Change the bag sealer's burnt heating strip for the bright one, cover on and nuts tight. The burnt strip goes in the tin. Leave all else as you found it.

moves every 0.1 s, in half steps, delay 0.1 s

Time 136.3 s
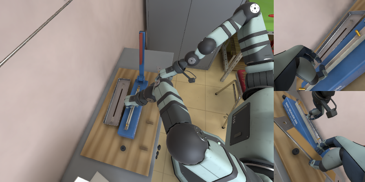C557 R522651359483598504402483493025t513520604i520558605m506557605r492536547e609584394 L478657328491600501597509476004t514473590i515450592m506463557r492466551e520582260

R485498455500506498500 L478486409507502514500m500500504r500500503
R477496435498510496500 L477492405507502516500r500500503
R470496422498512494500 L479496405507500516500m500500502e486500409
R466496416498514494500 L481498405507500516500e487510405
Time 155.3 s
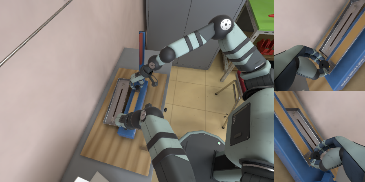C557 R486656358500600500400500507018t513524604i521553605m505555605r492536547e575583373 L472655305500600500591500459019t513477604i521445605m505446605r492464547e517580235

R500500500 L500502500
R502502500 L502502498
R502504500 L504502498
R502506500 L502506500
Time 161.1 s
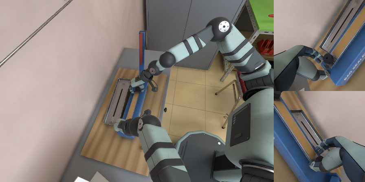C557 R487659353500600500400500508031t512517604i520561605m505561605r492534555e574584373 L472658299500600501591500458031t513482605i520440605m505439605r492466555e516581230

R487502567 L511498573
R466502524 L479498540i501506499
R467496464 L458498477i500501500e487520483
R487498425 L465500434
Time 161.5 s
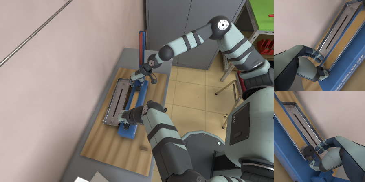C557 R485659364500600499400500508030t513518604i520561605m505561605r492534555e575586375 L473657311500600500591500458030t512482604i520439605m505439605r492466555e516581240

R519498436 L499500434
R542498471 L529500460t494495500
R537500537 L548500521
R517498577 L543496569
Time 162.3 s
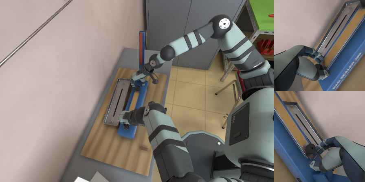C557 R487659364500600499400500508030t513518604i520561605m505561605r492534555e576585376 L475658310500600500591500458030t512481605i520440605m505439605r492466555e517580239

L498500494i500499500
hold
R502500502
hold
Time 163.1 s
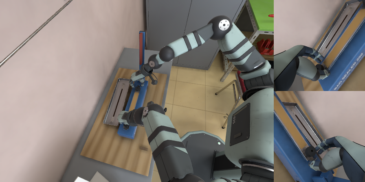C557 R487659363500600500400500508030t513518604i520561605m505561605r492534555e576585376 L474658309500600500591500458030t513481605i520439605m505439605r492466555e517580239

R488498501 L490496507500498500500
R478496498500498500500 L478496506500496500500
R481498465e475510480 L470498474
R495500434e478502475 L472500440
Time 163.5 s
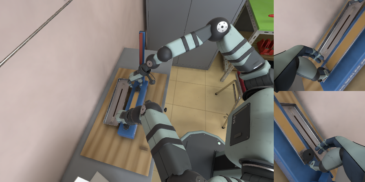C557 R483659361500600500400500507031t509517604i520561605m505561605r492534555e573586373 L470657309501600500591500459031t516483605i520439605m505439605r492466555e516581239

R522498438e497492490 L502498438t497499500
R540498465t508505500 L529498456t492495499
R536500529 L545498517t497497499
R517498577t501501500 L541498567t499499500e500500560
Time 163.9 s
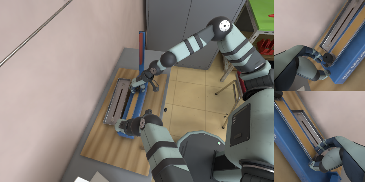C557 R488659353500600500400500507030t513518604i520561605m505561605r492534555e574584373 L473657299500600501592500460031t512482605i520438605m505439605r492466555e517580231

R487502569 L509500574
R466502526t499500500 L479500542i501507499
R467498462 L460498479t501500500i500502500
R487496425 L467500434
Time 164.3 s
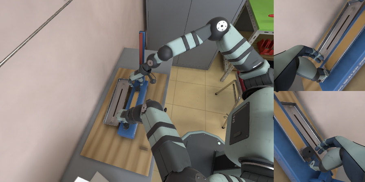C557 R484659362500600499400500507031t511517604i520561605m505561605r492534555e573586373 L471658309500600500591500460030t513482605i520440605m505439605r492466555e516581239

R519496436 L499498434
R540498471t507506500 L529498460t493496499
R537500537t503503500 L546498521
R518500579t501501500 L539498569t499499500
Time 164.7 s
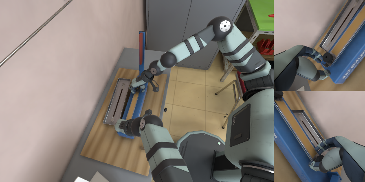C557 R488658355500600500400500506031t513518604i520561605m506563606r492534555e576584374 L473657300500600500592500461032t512482604i519436606m505439605r492466555e517580233

R487502567 L511500573
R466502524 L479500540t501500500i501506499
R467498462e462514471 L458498477i500501500
R487496425e472504470 L465500434
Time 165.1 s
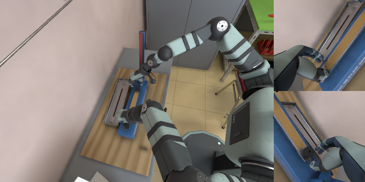C557 R484659361500600499400500507031t511517604i520561605m505561605r492534555e573586373 L471657309500600500591500460030t514482604i520440605m505439605r492466555e516581239

R520498438 L499500434
R540498471t507506500 L531500460t493495500e501498464
R537498535t502503500 L548498521e501496516
R517498577t500501500 L539496569t499499500
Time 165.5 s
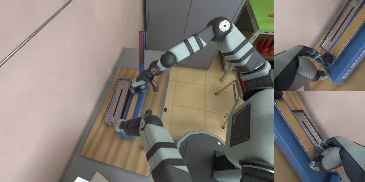C557 R488659354500600500400500507030t513518604i520561605m505561605r492534555e574584373 L473658299500600501592500460031t513482605i519438606m505439605r492466555e517581231

R487502567 L509498574
R466502526 L479500542i501506499
R467498462 L460498479
R487498425 L465500432
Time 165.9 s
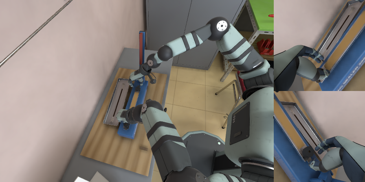C557 R484659362500600499400500507031t511517605i520561605m505561605r492534555e573586373 L471658309500600500591500460030t513482605i520440605m505439605r492466555e516581239

R519496436 L499498434t499500500i500499500
R540496471t507506500 L529500460t494495499
R537500537t503503500 L546500523
R518500579t501501500 L541498569t500499500
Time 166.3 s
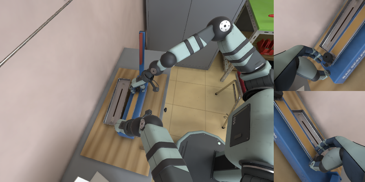C557 R488658355500600500400500506031t513518604i520561605m506563606r492534555e576584375 L473658300500600500592500461032t512482604i519435606m505439605r492466555e517580233

R487504567 L511498571i501505500
R466502524t500499500e467524486 L479498540
R467498462e462514471 L458498479
R487498425e472500468 L465500434e488514449
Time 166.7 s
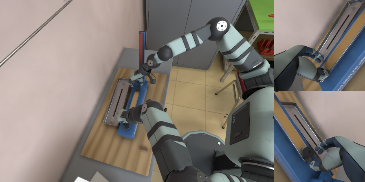C557 R484659362500600499400500507032t512516605i520561605m505561605r492534555e573587374 L471658309500600500591500460030t514482605i520440606m505439605r492466555e516581240

R519496436t501502500 L499500434t499500500e496506444
R542496473t506506500 L529500458t493495499i500499500
R537500537t502503500 L546498521
R516500579t500501500 L541498569t499499500
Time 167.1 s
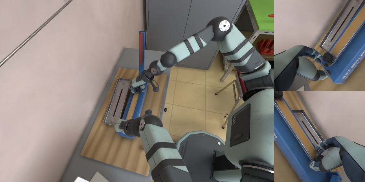C557 R489659355500600500400500506032t513518605i520561605m506564606r492534555e576584375 L473658300500600500592500461032t512482604i519436606m505439605r492466555e517580233

R485502567 L511498573i501504499
R466502526 L479498542i501507499
R469498462 L460498479i500502500
R489496425 L465500434
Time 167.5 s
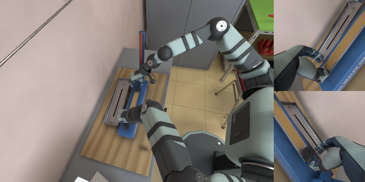C557 R484659363500600499400500507032t513516605i520561605m505561605r492534555e575586376 L472658311500600499591500460030t512482605i520440605m505439605r492466555e517580241

R519496436 L499500434t499500500
R540496471t507506500 L529500456500496502500
R537500535t503502500 L544498521500484500500t496498499e505494536
R517500577500498500500t501501500 L537498572498472500500t499499500
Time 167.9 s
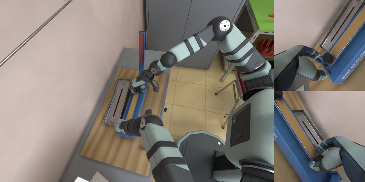C557 R488659355500600500400500506031t513518605i520561605m506564606r492534555e576584375 L473658301500600501594501465032t513482605i519436606m505439605r492466555e517580235

R496502562500486500500 L515500565500466498500
R485502517500474500500 L494498524500466500500i501506499
R489498479500478500500 L487496485500466500500i500501500m500504500
R495498464500488500500e488510497 L490500469500470500500m500501500
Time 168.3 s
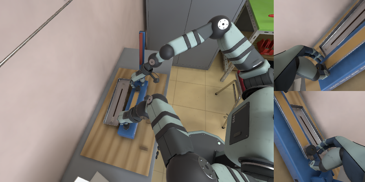C557 R487659362500600500400500493030t513518605i520561605m505561605r492534555e576586377 L473658308500600500600500490030t512482605i520440605m505439605r492466555e519579249

R500500476 L496502476500482500500
hold
R502498502
hold
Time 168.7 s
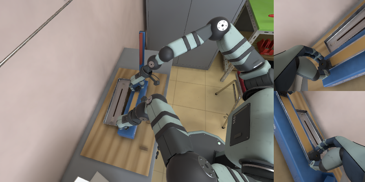C557 R486660359500600500400500491030t513518605i520561605m505561605r492534555e576587377 L473658305500600500600500498030t512482605i520440606m505440605r492466555e519579249

Rt500502500i500498500m500499500 Lt500497500i500503500m500502500
Rt500505500i500495500m500495500 Lt500494500i500506500m500505500
R500496498500502500500 L500498500t500494500i500506500
Rt499505500i500495500m500495500 Lt500494500i500502500m500501500
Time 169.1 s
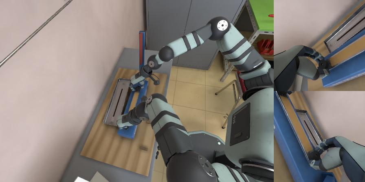C557 R486659359500600500400500491024t513521605i520558605m505558605r492534555e576587377 L472658305500600500600500498024t512478605i520443606m505442605r492466555e519579249

R502498498500502500500t499500500i500495500m500495500 L502498500500502500500t500499499i500503499m500501499
Ri500497500m500495500 Lt501489497i499507498m500506498r500500499
R502498500502502500500t500507498i500497499m500498499 L502498498500502500500t502479492i498513496m499512496r500500497
Rt502519495i499493498m500495497r500500499 Lt503472489i498516495m499514495
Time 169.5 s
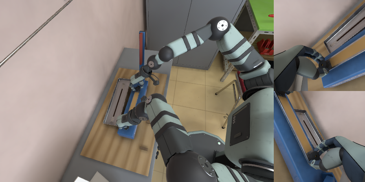C557 R486659359500600500400500493021t512521605i520555606m505554606r492534555e575586376 L472658305500600500600500497019t513476604i520445605m505444605r492466554e519579249

R504500500500506500500t503528490i498488496m499490495r500500497 L502498498500506502500t503473489
R502498498500526500500t503529488i498486495m499488494 L502498498500528502500r500500498
R502498498500548500500i498485495 L502498498500550500500r500500498
R500498498500558500500m500488495r500500498 L502498498502560500500r500500498
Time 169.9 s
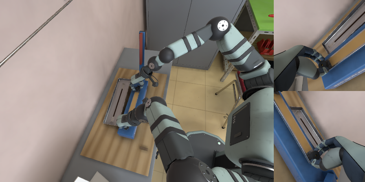C557 R486659359501600500400501507017t511524604i521554605m504553605r492534552e575586375 L472658305500600500598500483017t515475604i520446606m504445605r492466552e518579246

R500498498500560500500t506527489r500500498 L502498500502562500500
R500498500500560500500t508528489r500500498 L502498500500562500500t498474489r500500498
R502500500500560500500 L502498502500564500500e486526447
R502500500500560500500t510528488r500501498 L504498502500564500500t496474488r500499498
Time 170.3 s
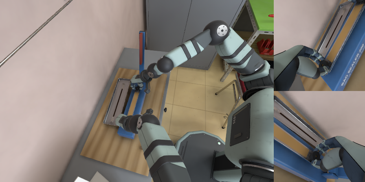C557 R486659359500600500416500554016t508524604i521553605m505554605r492534550e568584364 L472658305500600500576500436017t517475604i520446606m504446605r492466549e515583229

R502500500500556500500 L504498500500558500500
R502500500500536500500t511529488r500501498 L502498502500536500500t495474488r500499499
L502498502500514500500
Rt513529488m499487494r500501499 L504498502t493474489r500499499
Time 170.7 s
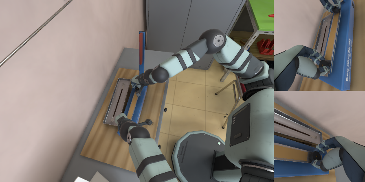C557 R486659358500600500434500575016t507524604i521553605m505554605r492535548e563585356 L472658305500600500556500417017t518475604i520445606m504446605r492465548e514585225

hold
Rt510522492i497490496m500490496 Lt496480493i498512496m501508497
R502500500500502500500t503508498i499496499m501497499 L504498502500502500500t498493498i499504499m500503499
Rt499500500i501500500m501500500r500499500 Lt501500500i500499500m500499500r500501501
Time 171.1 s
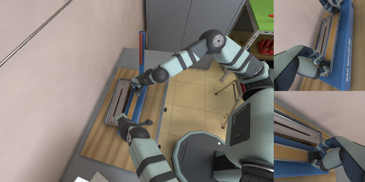C557 R486659359500600500434500575017t508523604i521553605m505554605r492536547e563586355 L472658305500600500556500417018t518476604i520445606m504446605r492464547e514585225

R502500500500502500500t499500500i500501500m500501500 L504498502500504500500t500501500
Rt501500500i500501500m500501500 Li500499500m500499500
Rt501500500i500501500m500501500 Li500499500m500499500
Rt501498500i500503500m500503500 Lt500502500i500497500m500497500
Rt503494500i500507500m500507500r500500503 L502498500500498500500t498507500i500494500m500493500r500500502
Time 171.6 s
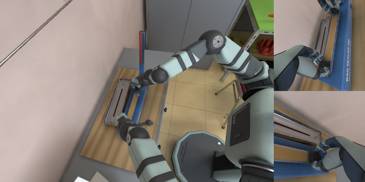C557 R486659358500600500435500576022t507521604i522555605m505556605r492535547e562586355 L472658305500600500554500416023t518478604i520443606m504443605r492465548e514585225

Rt505491500i499509500m500510500r500499505 Lt496510500i500493500m501491500r500501504
Rt504494500m500506500 Lt496507500m501494500r500501505
Rt503498500r500499505 Lt497503500m501498500r500501505
Ri499501500 Lt498500500
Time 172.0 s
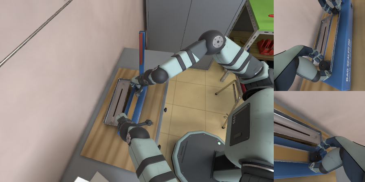C557 R486659358500600500435500576038t512514604i521564605m505565605r492534553e562586355 L472658305500600500555500417038t514486604i520436606m505435605r492466553e514585224

hold
R504498502
Rr500500501
R504498502
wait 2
R504476500t500498500i500502500m500502500 L504476500t500501500i500499499m501499500
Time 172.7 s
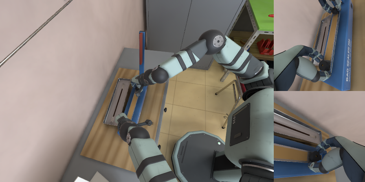C557 R486659359500600500435500576037t512514604i520564605m505565605r492533556e563586355 L472658305500600500555500417038t513486604i520436606m505436605r492466555e514585225

R510452499500498502500t500495500i500506500m500505500 L508452497t500505500i500495499m501495500
R528436498503494510500t500495500m500505500e534466522 L525436490507496508500
R548430495505490518500e555456540 L543430481511490515500i500496500m500496500
R562428494508488524500 L554428474515488519500t500502500
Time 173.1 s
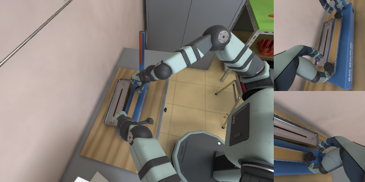C557 R490649358495600501432496574046t512510604i520569605m505569605r492534556e571578360 L475648304496600504557505418046t513490604i520431605m506431605r492466555e520580218

R566432493508486526500 L558432474518486521500
R564438493506486526500 L556436474518486521500
R558442496506488524500 L552442476515488519500e535490455
R548452497505490520500 L543452481511490515500e528494466
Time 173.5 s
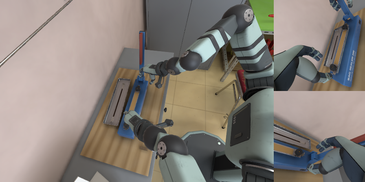C557 R503634357475597505428478566047t512509604i520570605m505570605r492534556e588569368 L487633298480597515563525426048t513491605i520430605m506431605r492466555e529576205

R536464495505494514500 L533464486509492511500e517498479
R520482499502496506500 L518480493e507502489
R506494500500498502500 L506494498
L500500500500500500500
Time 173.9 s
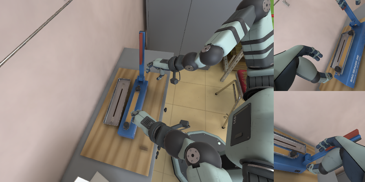C557 R509628356467594507427470562048t512509604i520570605m505570605r492534556e594567370 L492627295472594520564533431048t513491605i520430605m506431605r492466555e532576202

hold
L504498500
hold
hold
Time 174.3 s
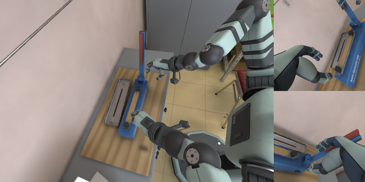C557 R508628356467594507427470562048t512509604i520570605m505570605r492534556e594567370 L492627296472594520564533431048t513491605i520430605m506431605r492466555e532576202

hold
hold
hold
hold
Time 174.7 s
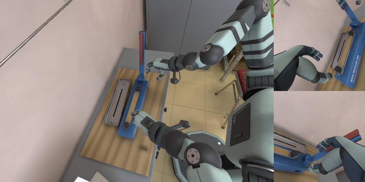C557 R508628356467594507427470562048t512509604i520570605m505570605r492534556e594567370 L492627296472594520564533431048t513491605i520430605m506431605r492466555e532576202

hold
hold
hold
hold
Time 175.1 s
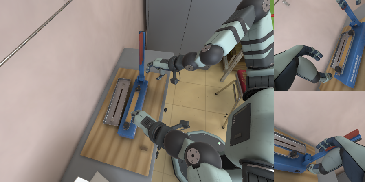C557 R508628356467594507427470562048t512509604i520570605m505570605r492534556e594567370 L492627296472594520564533431048t513491605i520430605m506431605r492466555e532576202

done
